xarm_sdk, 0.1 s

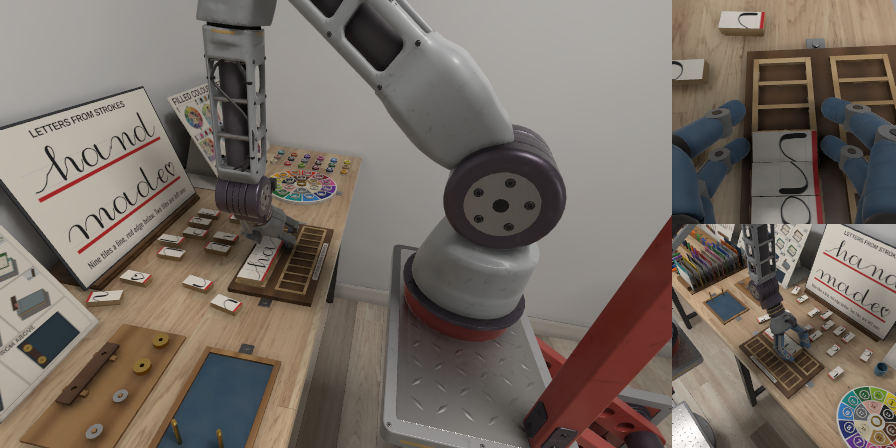R 628 -241 40, 1 -65 -76, -100 -1 -1, 61, tips 18 -39 147, 18 39 147, -18 41 147, -18 -39 147. Base. Camera 399 419 521, 10 -84 -54, -98 -18 9
arm.set_servo_cartesian([627.8, -240.8, 39.7, -179.1, -40.6, -90.1])
arm.set_gripper_position(414)
arm.move_thumb(18.4, -38.7, 146.8)
arm.move_index(18.4, 38.7, 146.7)
arm.move_middle(-18.4, 40.9, 146.9)
arm.move_ring(-18.4, -39.1, 146.6)
base.move(0.0, 0.0, 0.0)

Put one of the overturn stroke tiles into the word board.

arm.set_servo_cartesian([627.5, -239.8, 41.1, -179.5, -43.5, -89.8])
arm.set_gripper_position(350)
arm.move_thumb(18.4, -34.0, 146.8)
arm.move_index(18.4, 33.8, 146.7)
arm.move_middle(-18.4, 36.5, 146.8)
arm.move_ring(-18.4, -34.2, 146.6)
base.move(0.0, 0.1, 0.0)
